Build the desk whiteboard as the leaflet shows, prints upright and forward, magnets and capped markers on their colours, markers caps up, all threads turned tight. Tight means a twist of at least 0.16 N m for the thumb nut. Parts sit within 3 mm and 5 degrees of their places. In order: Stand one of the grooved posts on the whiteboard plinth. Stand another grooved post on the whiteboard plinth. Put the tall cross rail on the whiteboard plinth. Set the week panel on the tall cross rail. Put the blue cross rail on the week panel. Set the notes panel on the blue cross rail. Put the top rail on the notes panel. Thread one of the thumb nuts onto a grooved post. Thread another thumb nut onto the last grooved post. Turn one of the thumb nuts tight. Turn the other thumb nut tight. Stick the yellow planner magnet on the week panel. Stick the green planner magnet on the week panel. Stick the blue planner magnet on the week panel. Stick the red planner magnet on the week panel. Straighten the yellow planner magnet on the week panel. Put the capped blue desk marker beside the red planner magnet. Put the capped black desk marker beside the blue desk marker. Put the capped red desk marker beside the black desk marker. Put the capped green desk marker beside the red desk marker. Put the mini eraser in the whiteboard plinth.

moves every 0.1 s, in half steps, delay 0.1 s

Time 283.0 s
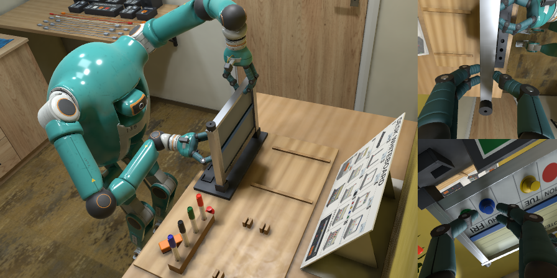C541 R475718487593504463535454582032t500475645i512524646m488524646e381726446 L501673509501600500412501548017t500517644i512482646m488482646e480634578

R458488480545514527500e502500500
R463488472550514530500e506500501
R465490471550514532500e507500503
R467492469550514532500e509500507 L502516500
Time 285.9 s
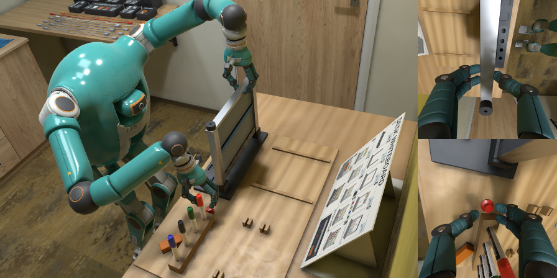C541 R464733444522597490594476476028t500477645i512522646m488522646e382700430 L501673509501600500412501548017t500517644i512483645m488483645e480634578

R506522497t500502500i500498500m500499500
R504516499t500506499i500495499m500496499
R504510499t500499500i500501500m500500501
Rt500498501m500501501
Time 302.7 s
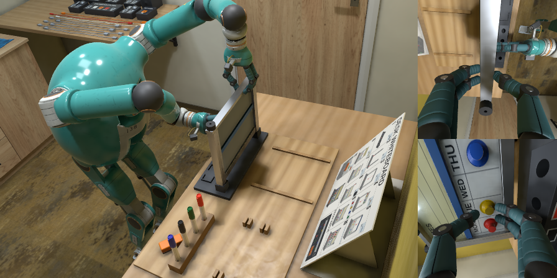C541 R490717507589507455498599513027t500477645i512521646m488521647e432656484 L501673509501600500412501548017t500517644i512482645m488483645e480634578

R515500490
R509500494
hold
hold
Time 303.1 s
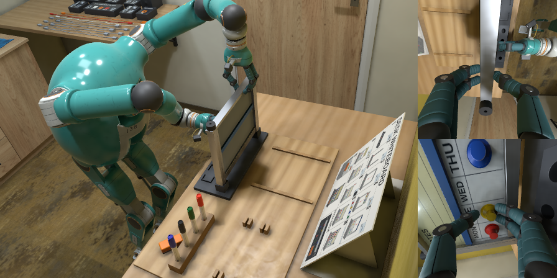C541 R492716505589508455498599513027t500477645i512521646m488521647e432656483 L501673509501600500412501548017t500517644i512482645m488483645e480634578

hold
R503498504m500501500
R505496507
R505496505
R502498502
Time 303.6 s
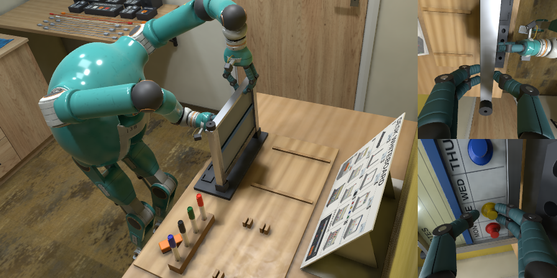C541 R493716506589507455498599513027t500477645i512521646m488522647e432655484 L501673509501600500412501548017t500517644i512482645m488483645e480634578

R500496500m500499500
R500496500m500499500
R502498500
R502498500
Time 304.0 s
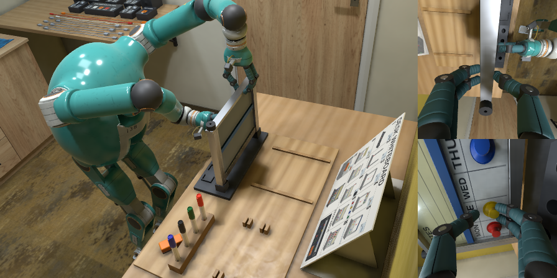C541 R493715506589508455498599513028t500477645i512522646m488523647e432655484 L501673509501600500412501548017t500517644i512482645m488483645e480634578

R502496500i500500501
Rm500498499
R502498500m500497499
Ri500498500
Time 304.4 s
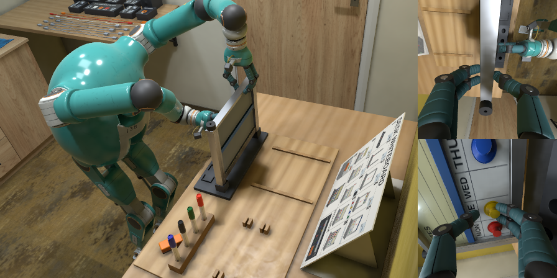C541 R493714506589508455498599513029t500477645i512523647m488523647e432654483 L501673509501600500412501548017t500517644i512482645m488483645e480634578

Rm500496499
hold
Ri500498499m500496499
Ri500498499
R502504500i500498499m500496499
R502506502
R500506502
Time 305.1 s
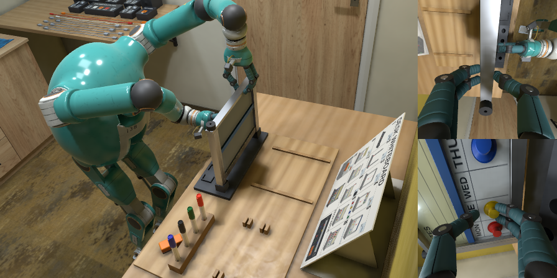C541 R493715506589507455498599513026t500477645i512521646m488521646e432655484 L501673509501600500412501548017t500517644i512482645m488483645e480634578

hold
hold
Ri500500501
Ri500501500m500500499
Rm500501500
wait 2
R494502503t500496500i500503500m500505501 Lt500479490i500519492m500517494
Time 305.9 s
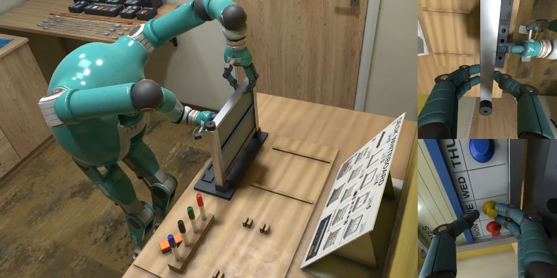C541 R493715507589508455498599513026t500477645i512522646m488520646e432655484 L501673509501600500412501548017t500517644i512482645m488483645e480634578

R483504505500500502500 Lt500493497i500507498m500506498
R456500503503500506500i500503500 Lt500501500i500499500m500499500
R434490492508500511500 Lt500502500i500498500m500498500
R433482460515502520500 Lt500502500i500497500m500497500
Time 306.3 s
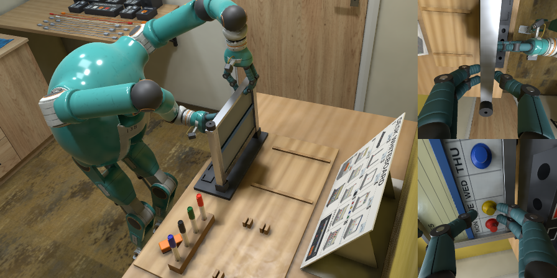C541 R484715507589513456493599516034t500474645i512525646m488524647e431653481 L502675509501600501412500548021t500519645i512481645m488481646e480634578

R440478431519502527500e450436407 L500500498t500503500i500496500m500496500
R445476414521502531500e425422389 L498486498t500511501i500490501m500490501
R449474409524504535500 L498470498
R456472406526506536500 L500444500500500498500
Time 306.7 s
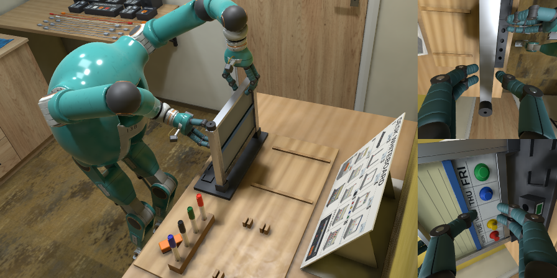C541 R471710490582540458472591532034t500474645i512525646m488525647e415637458 L501671509501600500412501548038t500528645i512473646m488473646e479632578

R462474405524506539500 L504430510497500494500
R468468402524506539500 L506432539491500483500t500502500m500498500
R470466402524506537500 L510458575486500476500
R474468405524506533500 L513482595486500478500
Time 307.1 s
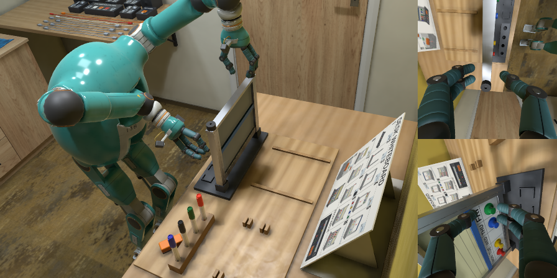C541 R462704468564568466451571550034t500474645i512525646m488525647e383627439 L503658517512599494413514548044t500531646i512470646m488470647e479626589

R478468402521506531500 L516492601489500482500
R477470398517504528500 L518498600492500485500
R478472400514504524500 L514500599492500487500
R478472400511504520500 L510502602493500485500e482512614
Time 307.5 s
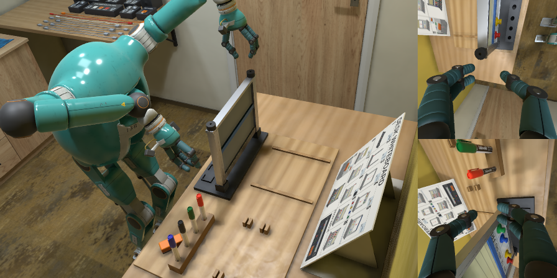C541 R457697447548584475440552561034t500474645i512525646m488525647e363628432 L507657540525596486416529546044t500532646i512470646m488470647e480628617

R478472400509502519500e462510492 L510502602492500485500
R478474400509504519500e475506496 L510508598492500485500
R477476398509504521500e491508495 L508512588491500483500
R477484398510506525500e514506498 L506514564494500487500
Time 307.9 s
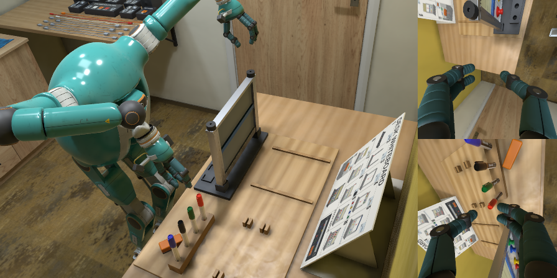C541 R451691425535592482436537567034t500474645i512525646m488525647e357630431 L510658561538590480421543543044t500532646i512470646m488470647e474633641

R477490398513508530500e535504500 L504510538497500492500
R476502401518508536500e559504505 L505506517
R477512408518508538500e578516504
R482532428515508532500e573536498
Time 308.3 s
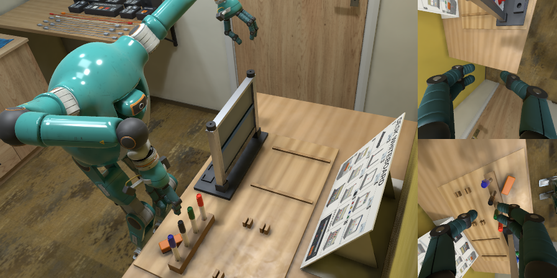C541 R445691404510599494433511574034t500474645i512525646m488525647e368632431 L511660566541589478422546542044t500532646i512470646m488470647e471635647

R486550450512506522500
R489548471506504513500
R496530490
R500516498498500500500 L498500500
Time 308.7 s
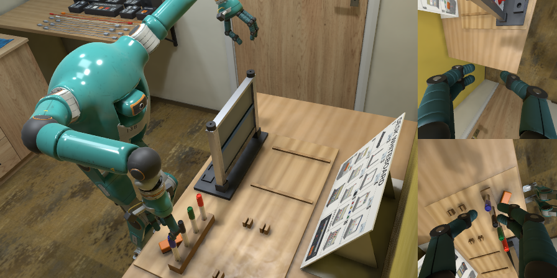C541 R443700398499600500435499576034t500474645i512525646m488525647e377639430 L511660566541589478422546542044t500532646i512470646m488470647e471635647

hold
hold
R502508502t500502500i500498500m500497500
R503518504i500499500m500498500
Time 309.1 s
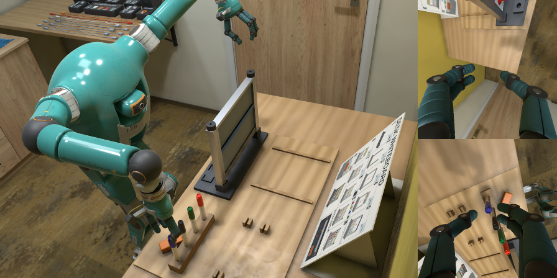C541 R443701398499600499435500576034t500474645i512525646m488524647e376639430 L510660566541589478422546542044t500532646i512470646m488470647e471635647

R503534504t500505499i500496499m500495499
R502544502500502498500t500501500i500499500m500499500
R502536500t500504499i500496499m500496499
R500524500t500500501i500499501m500501501
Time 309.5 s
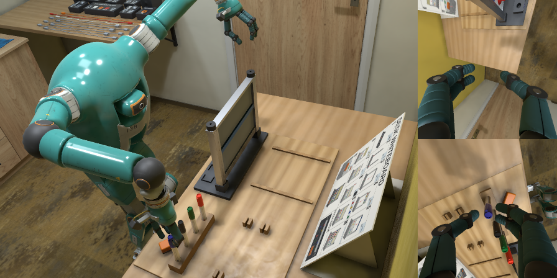C541 R444709398500600499435500576028t500477645i512522646m488521646e376642429 L510660566541589478422546542044t500532646i512470646m488470647e471635647

Rt500503500i500498500m500498500
R500504500t500499501i500501501m500502501
Rm500501500
hold
Rt500504500i500496500m500495500
Rt500505500i500495500
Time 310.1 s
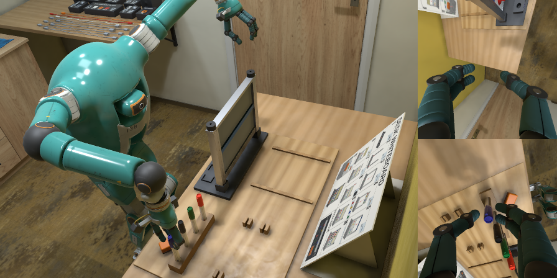C541 R444711398500600499436500576027t500477646i512522647m488522647e376643428 L510660566541589478422546542044t500532646i512470646m488470647e471635647

Rt500505500i500495500m500494500
Rt500505500i500495500m500494500
Rt500505500i500495500m500494500
Rt500505500i500495500m500494500
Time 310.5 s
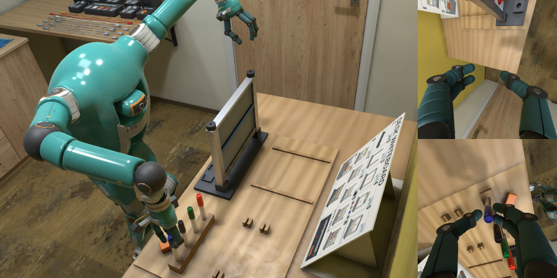C541 R444711398500600499435500576015t500484646i512516647m488515647e376643428 L510660566541589478422546542044t500532646i512470646m488470647e471635647

Rt500505500i500494500m500494500
Rt500500499i500494500m500499499
Rt500499500i500494500
Ri500494500
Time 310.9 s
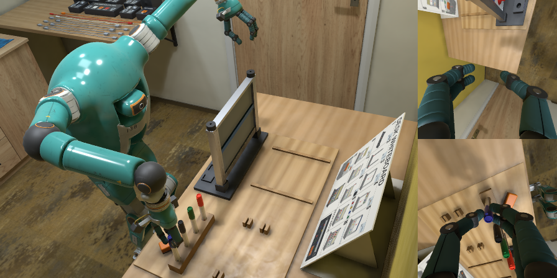C541 R444711398500600499435500576009t500485646i512510647m488513648e376643428 L510660566541589478422546542044t500532646i512470646m488470647e471635647

Rt500505499i500498499m500496499
Rt500511496i500496497m500492497
Rt500513495i500495497m500490497
Ri500494497
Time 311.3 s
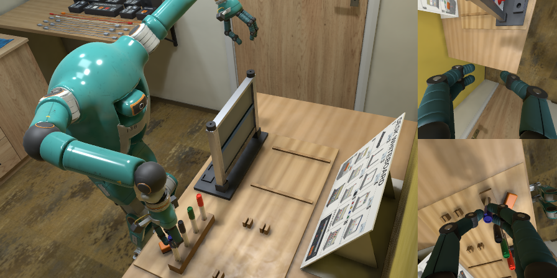C541 R444711398500600499435500576006t500487646i512507646m488512647e376643428 L510660566541589478422546542044t500532646i512470646m488470647e471635647

Rm500489496
Ri500494497
Rt500511495
Rm500488495
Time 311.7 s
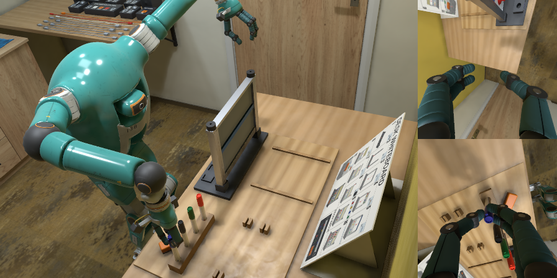C541 R444711398500600499435500576005t500488645i512507646m488512647e376643428 L510660566541589478422546542044t500532646i512470646m488470647e471635647

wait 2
Rt500512495i500494498
Rm500487495
Rt500513494
Ri500493497
hold
R500490500m500486495
R500476500t500514494e499486506
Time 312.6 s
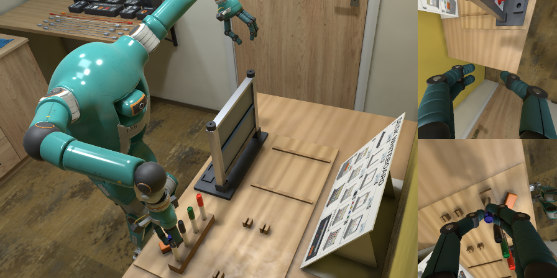C541 R444711398500600499435500576004t500488645i512506646m488512647e376643428 L510660566541589478422546542044t500532646i512470646m488470647e471635647

R497454507t500514493m500486494e495474509
R495432519
R491430544
R484452576498500500500
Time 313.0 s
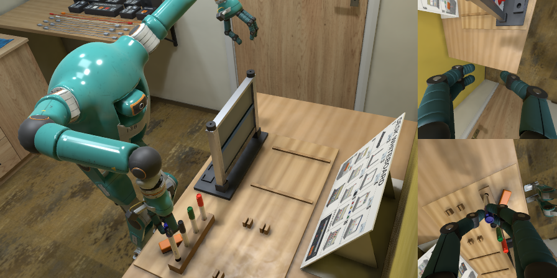C541 R443697403500600499435500576004t500488645i512506646m488512647e373636430 L510660566541589478422546542044t500532646i512470646m488470647e471635647

R489468597497500496500
R501478605497500492500e469472507
R515484607496500490500e484474511
R526488607496500488500e500478512
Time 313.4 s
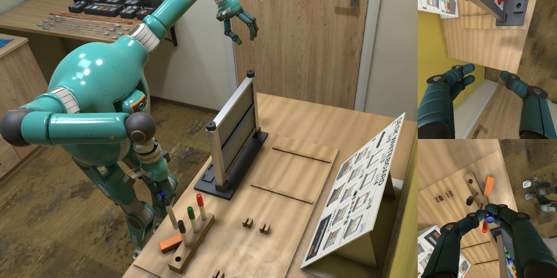C541 R443692425505600496436506576004t500488645i512506646m488512647e365630432 L510660566541589478422546542044t500532646i512470646m488470647e471635647

R531492604494500487500e512478514
R533496602494502489500e523476519
R535496604496502488500e534476523
R535498606496500490500e543476527
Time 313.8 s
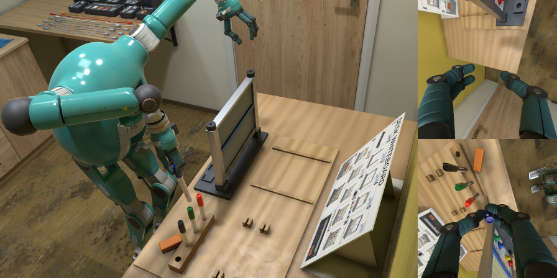C541 R450691449513599490437516576004t500488645i512506646m488512647e370625436 L510660566541589478422546542044t500532646i512470646m488470647e471635647

R533496602499500492500m500485494e546474533
R533498604499500492500e551474538
R533498604497500492500e556474544
R535498604497500494500e559474551
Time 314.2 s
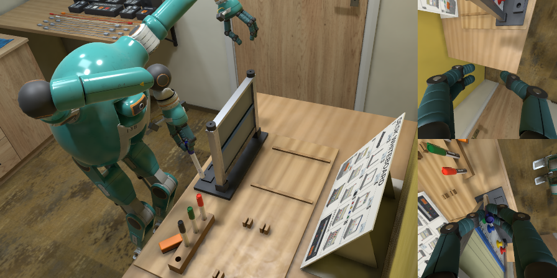C541 R458690471519597487439522576004t500488645i512506646m488512647e382619444 L510659566541589478422546542044t500532646i512470646m488470647e471635647

R535502604499500494500e560478557
R535504604499500494500e558482559
R535502604499500492500e558482568
R535504602497500492500e556486572
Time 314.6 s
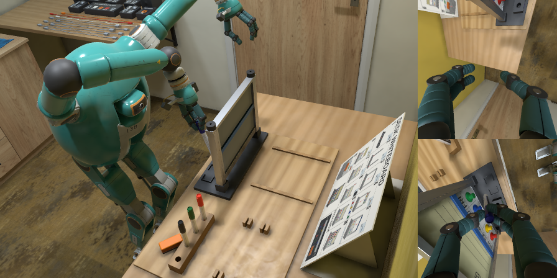C541 R466691494523596485440526576004t500488645i512506646m488512647e396614458 L510659566541589478422546542044t500532646i512470646m488470647e471635647

R535506602497500492500e557494576
R535508602497500492500e553498578
R537510603497500492500e550500585
R537510601497500492500t500513494m500484493e545504590
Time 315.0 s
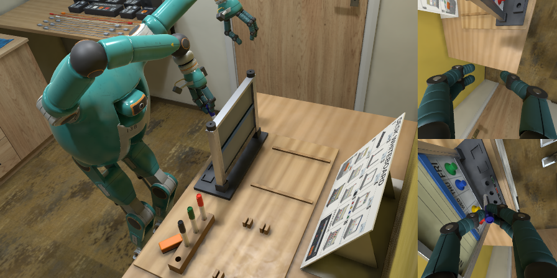C541 R474693517528594482442532575004t500488645i512506646m488512647e408613477 L510660566541589478422546542044t500532646i512470646m488470647e471635647

R532518586499500494500e539512577
R528534558499500496500
R521536529499500496500
R511530508
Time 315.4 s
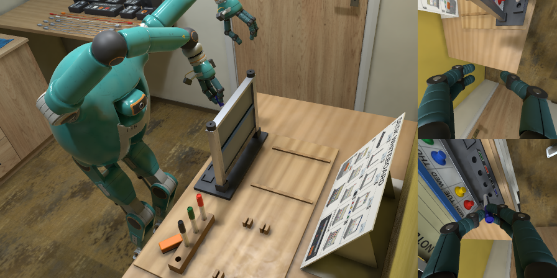C541 R481699530531593481443535575004t500488645i512506646m488512647e416617489 L511660566541589478422546542044t500532646i512470646m488470647e471635647

R504516499
hold
hold
hold
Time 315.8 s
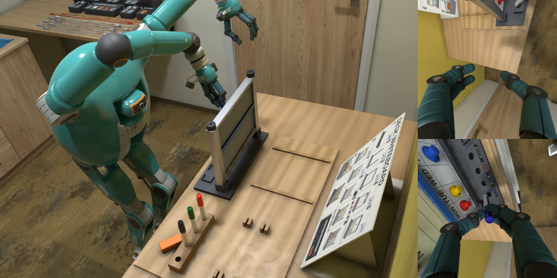C541 R481701530532593481443535575004t500488645i512506646m488512647e417618490 L510660566541589478422546542044t500532646i512470646m488470647e471635647

R499500494508498501500
R496500488514498502500
R494500491511498502500
hold
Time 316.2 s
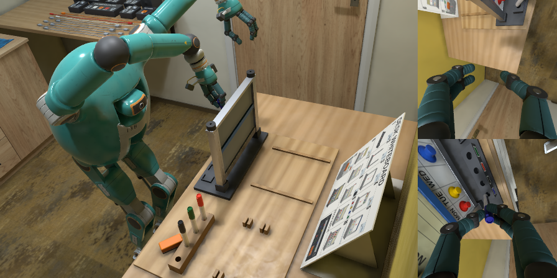C541 R481701529531594487442529576004t500488645i512506646m488512647e416619485 L510660566541589478422546542044t500532646i512470646m488470647e471635647

hold
hold
hold
hold
R502502500
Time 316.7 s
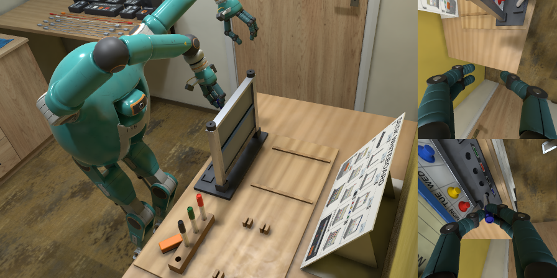C541 R480701529531594488442529576004t500488645i512506646m488512647e416619484 L510660566541589478422546542044t500532646i512470646m488470647e471635647

R502506500500500502500
R502508500
R500508500
R500510500
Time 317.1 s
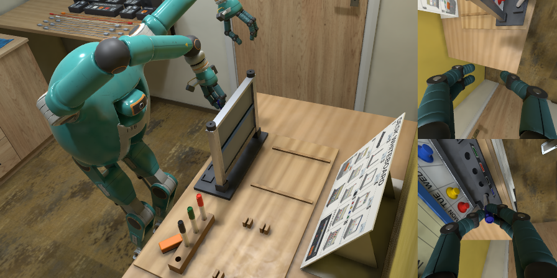C541 R481702529530595488442528576004t500488645i512506646m488512647e417620484 L511660566541589478422546542044t500532646i512470646m488470647e471635647

R498508502500500502500
R498506502503500504500
R500506500503500506500
R500504498503500504500
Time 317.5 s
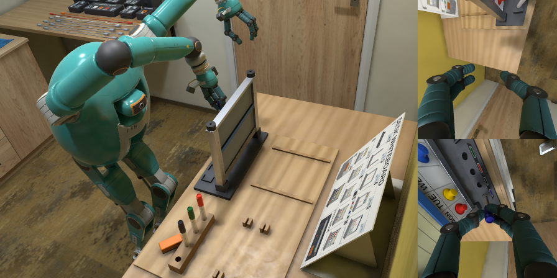C541 R480704529527596489441525577004t500488645i512506646m488512647e418622483 L510660566541589478422546542044t500532646i512470646m488470647e471635647

R500502500502500502500
Rm500483492
hold
hold
R509500494503500508500
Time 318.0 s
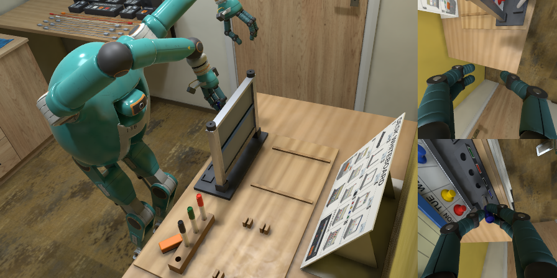C541 R480704529527596490441524577004t500488645i512506646m488512647e418622483 L510660566541589478422546542044t500532646i512470646m488470647e471635647

R518498489506500513500e512518498
R526500486509500521500e517532493
R532502483512500524500
R532510483512500526500
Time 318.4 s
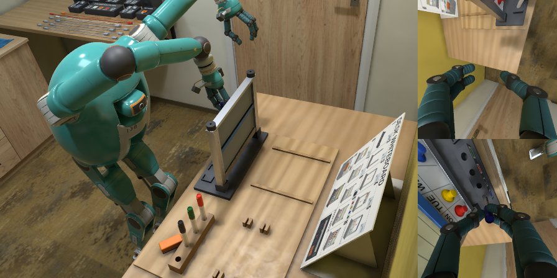C541 R485704527515599496439513578004t500488645i512506646m488512647e422629481 L510660566541589478422546542044t500532646i512470646m488470647e471635647

R528518485512500522500
R518520489508500515500
R509516494503500508500
R504508499503500504500
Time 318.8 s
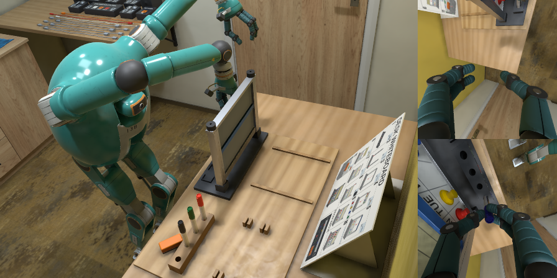C541 R489707524501600504438497578004t500488645i512506646m488512647e427638482 L511660566541589478422546542044t500532646i512470646m488470647e471635647

R500502500
hold
hold
Rt500510496i500496498m500487494
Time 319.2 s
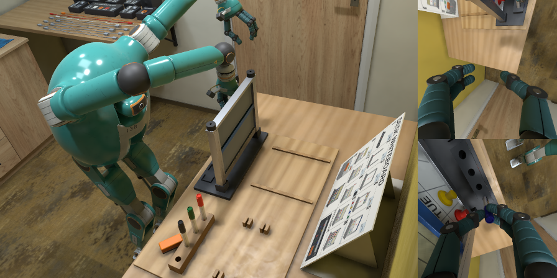C541 R490708524500600505438496578004t500488645i512506646m488512647e427639482 L510660566541589478422546542044t500532646i512470646m488470647e471635647

Rt500503499i500498500m500496499
Rt500499500i500501500m500501500
Rt500498500i500502500m500502500
Rt500497500i500504500m500503500
Rt500496500i500505500m500504500
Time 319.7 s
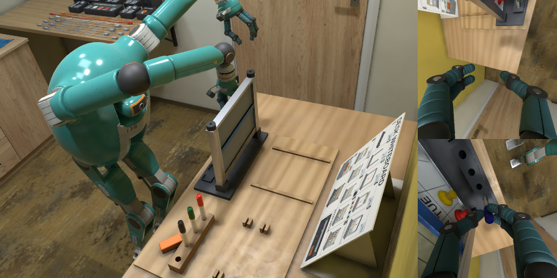C541 R489708524500600505438496578009t500486645i512508646m488514647e427639482 L510660566541589478422546542044t500532646i512470646m488470647e471635647

Rt500487500i500518500m500512499
Rt500489500i500516500m500510499
hold
Rt500498500i500505501
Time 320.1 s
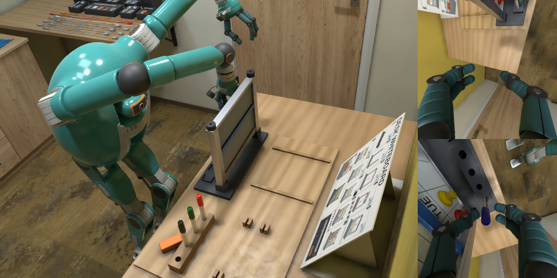C541 R489708524500600505438496578033t500474645i512524646m488524646e427639482 L510660566541589478422546542044t500532646i512470646m488470647e471635647

Rm500501500
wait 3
R500496500
R498484500
R493470497500500498500
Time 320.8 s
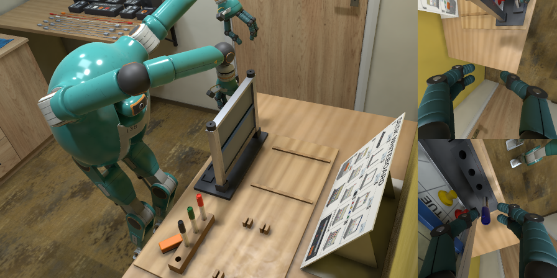C541 R489706524500600505438496578034t500474645i512525647m488525646e427638482 L511660566541589478422546542044t500532646i512470646m488470647e471635647

R479456483e478464477
R462450466500500498500e463452459
R450460441e453456437
R441484421e444472416
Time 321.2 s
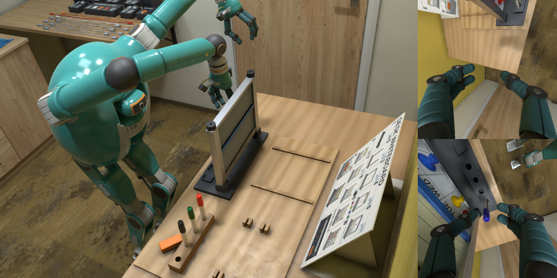C541 R482697517501600504438497578034t500474645i512525647m488525646e419630473 L510660566541589478422546542044t500532646i512470646m488470647e471635647

R439488413500498500500e438476415
R437492413e437484421
R440490415e436488429
R443490412498500502500e435494434
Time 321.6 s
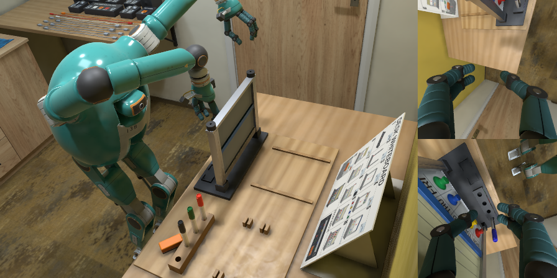C541 R468695498502600505437498578034t500474645i512525647m488525646e404625455 L510660566541589478422546542044t500532646i512470646m488470647e471635647

R447490409e433500438
R452494406e434504444
R458494402498500502500e435508450
R466492400e441508459
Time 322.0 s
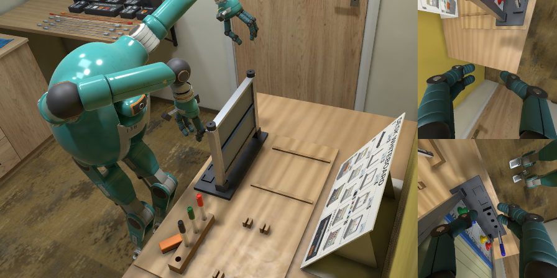C541 R457693477501600504437498578034t500474645i512525647m488525646e389626442 L510659566541589478422546542044t500532646i512470646m488470647e471635647

R475496397496498503500e450512466
R485492395
R489494392
R493492394498500500500
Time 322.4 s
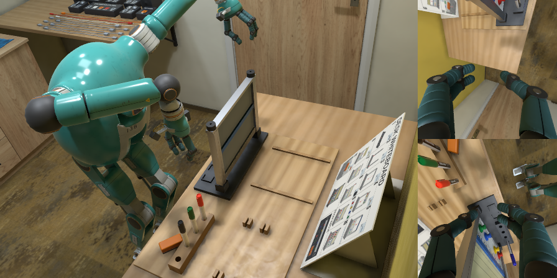C541 R452691454501600503436498577034t500474645i512525647m488525646e379630435 L510660566541589478422546542044t500532646i512470646m488470647e471635647

R493486394496500501500e480510487
R493482396e487506492
R494482398e493508493
R493486396498500500500e501512494
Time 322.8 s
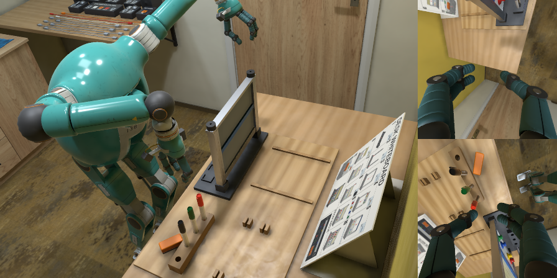C541 R451688430500600502436499577034t500474645i512525647m488525646e376632433 L510660566541589478422546542044t500532646i512470646m488470647e471635647

R492500398496500501500e505516493
R491522406494498501500e503518493
R491546435
R495562466
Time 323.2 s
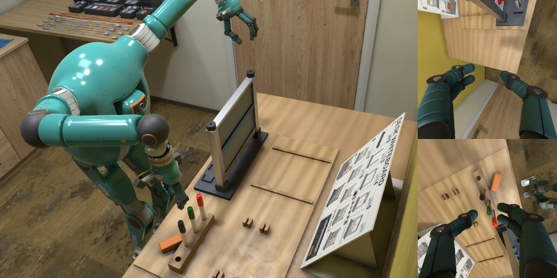C541 R449692411500600500435500576034t500474645i512525647m488525646e377636431 L510659566541589478422546542044t500532646i512470646m488470647e471635647

R498554486
R502532498
R500514502
hold
